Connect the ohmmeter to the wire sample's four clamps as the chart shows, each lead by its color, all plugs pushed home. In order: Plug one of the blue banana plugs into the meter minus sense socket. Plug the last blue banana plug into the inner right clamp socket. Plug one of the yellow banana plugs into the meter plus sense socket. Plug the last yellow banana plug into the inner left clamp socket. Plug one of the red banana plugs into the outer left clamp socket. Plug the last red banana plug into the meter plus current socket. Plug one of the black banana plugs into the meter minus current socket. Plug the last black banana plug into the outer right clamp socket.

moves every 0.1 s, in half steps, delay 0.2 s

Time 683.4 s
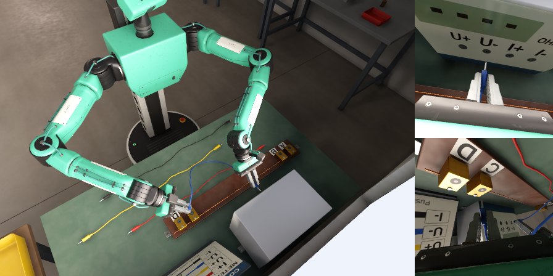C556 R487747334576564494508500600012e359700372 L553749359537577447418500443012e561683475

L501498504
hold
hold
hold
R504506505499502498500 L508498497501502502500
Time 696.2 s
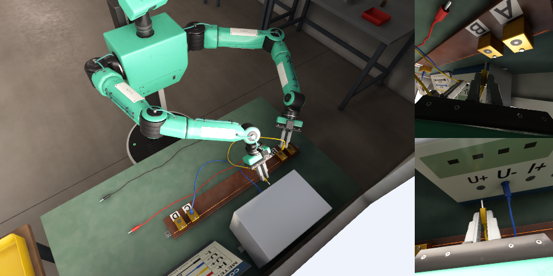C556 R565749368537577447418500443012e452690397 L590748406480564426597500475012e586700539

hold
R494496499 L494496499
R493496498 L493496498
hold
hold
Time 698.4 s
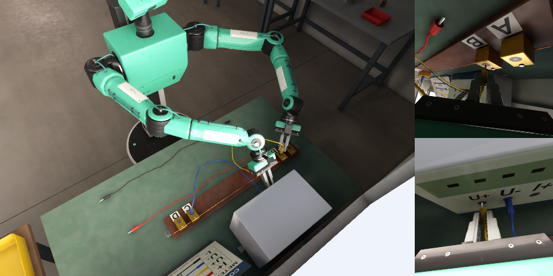C556 R570749360537577449419500441012e459695404 L590756405480563425596500474012e586705538

R510498480 L497528500
R507498485 L497528500e499502486
R507498485
R506498488 L496520501
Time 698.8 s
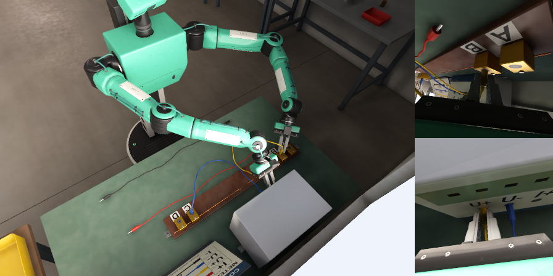C556 R571749358536578448419499442012e461697407 L590759405480563425597499474012e586705537

R501498494498500497500 L496508501
R495498504 L496496501503500500500
R494498505499498498500 L496492501
L498492501500500500500
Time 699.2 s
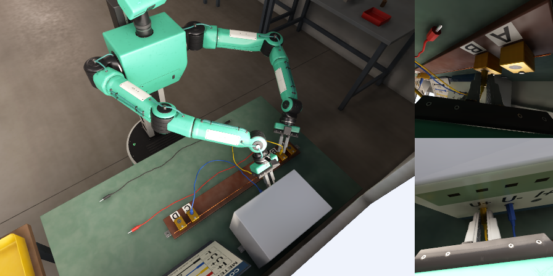C556 R571749358537577448419499442012e460696405 L590759405480564426597500474012e586705537

hold
hold
R495498504502500499516 L497492500499500498516
hold
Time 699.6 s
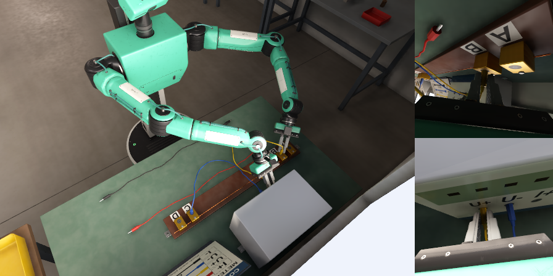C556 R571749358537577448419499441012e459695404 L590759405479564426596500474012e586705537

R494496502500500500500
L497500502
R497496502 L498498504
R491488509 L499490513
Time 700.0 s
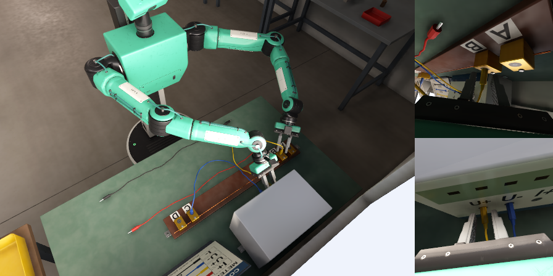C556 R571748359537577448419500441028e459695404 L590758405480564426596500474028e586704537

R483474517500502500503 L502478523500500500503
R471456521500506500500e478462484 L504464532505502496500
R458444521500510500500 L504454536510504493500
R440446506500518500500 L501450529516508488500
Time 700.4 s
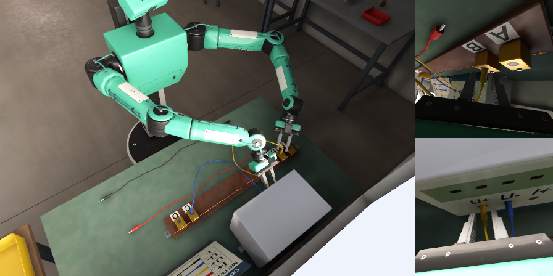C556 R569745361537577448418500442031e455690400 L590755409480564426596500474031e586702542

R424454491500526500500 L493452518523510484500
R409464480503532500500 L487456509527512480500e499450471
R400472474501532502500 L484458509529512479500e497448462
R393478472500532500500 L480460507527512480500
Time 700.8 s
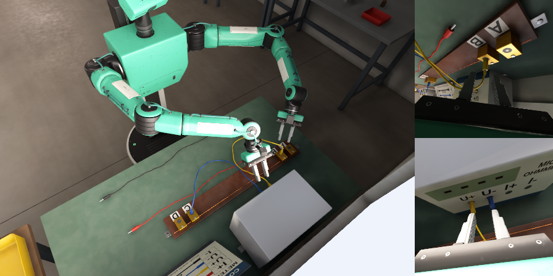C556 R555734361528577442410500455031e445680392 L590745414483576437594494467031e586694541

R390486471500532500500e441478466 L475464506527512480500
R390490469501530502500e439474470 L471468504527510480500
R392494470501530502500 L466474505526510481500
R390496469500532500500 L462482503526510481500
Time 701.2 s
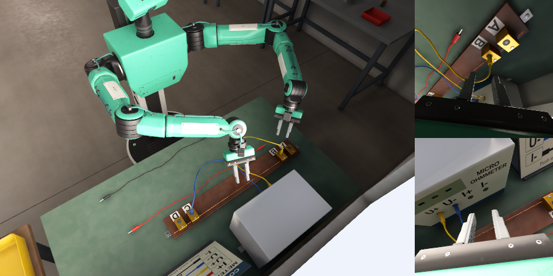C556 R533731355514577437403500478031e430673384 L586737416491589456589488457031e585684533

R390498469500530500500 L461486501526512481500
R390500469501530502500 L462492498526512481500
R390504469501530502500e441496481 L462496498526510481500
R392506470501530502500e438496483 L463504500526510481500
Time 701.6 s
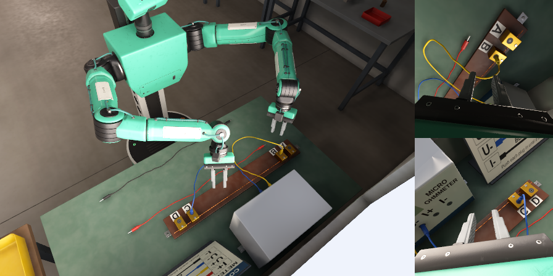C556 R510730348501577436400500500031e415672378 L579734416501597474583485447031e583677523

R390508471500530500500e438504483 L463510500526510481500
R392512470500530500500e439508485 L463516497526510481500
R393516469500530500500e442508488 L464520499526512481500
R394518471501530502500 L469524498526512481500
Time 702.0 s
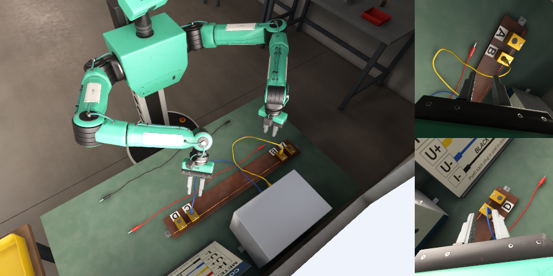C556 R486732341486577437402500522031e400671374 L571736416514599493577485437031e578672510

R397520474501530502500 L473528500526510481500e469494434
R397528474500532500500 L477532502526510481500e466496433
R400534474500532500500 L480536503527512480500
R405540475500530500500 L484540502527512480500
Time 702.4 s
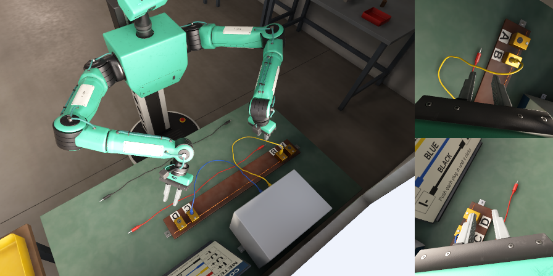C556 R464737334472577442410500543031e386674372 L565742415528595511569488428031e572670497

R412548478498530501500 L488542501527512480500
R425558483500532503500e479530495 L494544505526512478500
R442562488500530500500e494530495 L498542504525510480500
R462554495500522500500 L501534504519508486500
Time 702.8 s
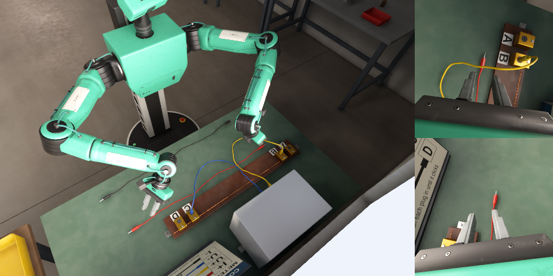C556 R443747328459577450423500563031e377680371 L562751415543586527560495421031e565673483

R479540498500516500500 L500522503513506491500
R491518501 L501510504506504495500
hold
hold
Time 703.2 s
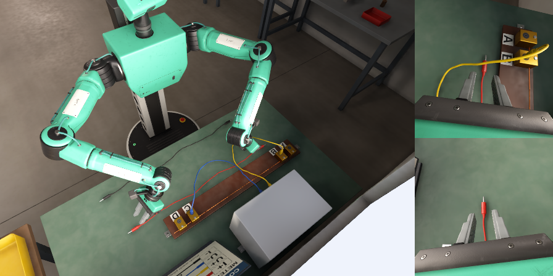C556 R436758326452577458434500575031e376685370 L562758415553577535555500417031e561677477

hold
hold
hold
R502498503
R505498504 L504500505
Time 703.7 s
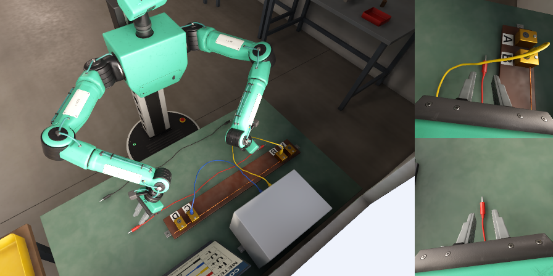C556 R436758326452577457433500575031e376685370 L562758415553577535555500417031e561677477

hold
hold
hold
R491508494500504500500 L510510510
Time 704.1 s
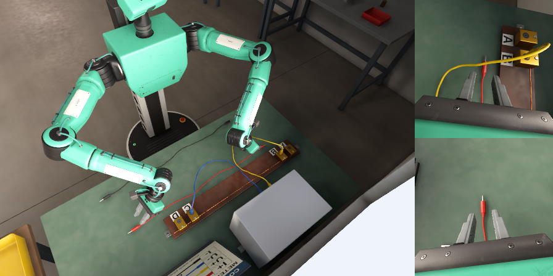C556 R437758326452577457433500575031e377685370 L562758416553577535555500417031e561677477

R482520486500508500500 L523522518
R477532479500508500500 L534534522
R475540476498508501500 L536542523e513520511
R481540484498506501500 L526542518500498500500
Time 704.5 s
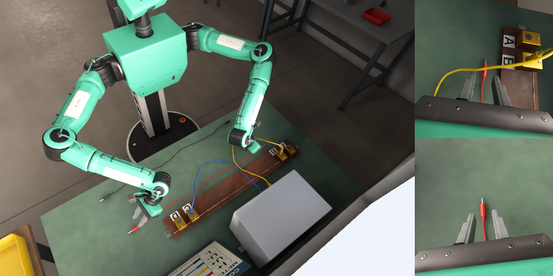C556 R433763323450577460437500578031e376688370 L567763419553577535555500417031e564679480

R491534494500504500500 L511532509
R497522500 L504522505
R500512503 L500512503
L498504501
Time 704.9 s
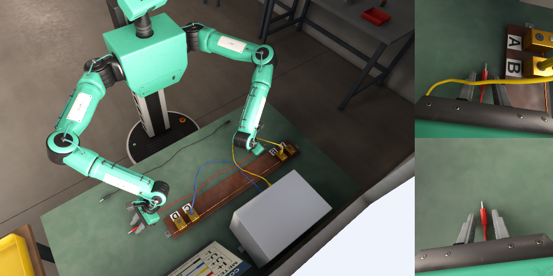C556 R431770320449577462440500580031e377692370 L570771421553577536556500417031e565683480

R500502503
R500502503
hold
R500502503500500500490 L498502501500500500490
R500500503
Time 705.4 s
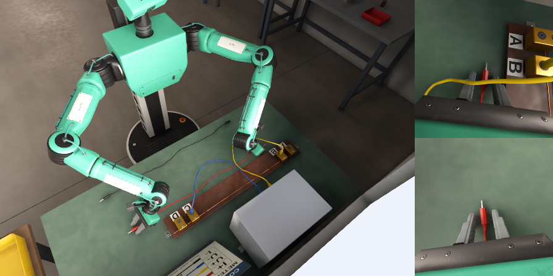C556 R431771320449577461440500580031e377692370 L570771421553577536556500417031e565683480

L498500501
R498500501502500499480 L502500499497500500479
hold
R498500501 L501500502
